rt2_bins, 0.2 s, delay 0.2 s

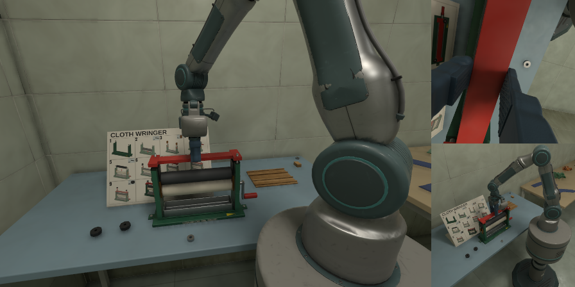R 296 338 226, -10 -2 -100, -97 -22 10, 35. Base. Camera -294 220 481, 94 8 -33, 8 -100 -2

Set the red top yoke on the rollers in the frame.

0 128 128 126 128 128 128 182 128 128 128
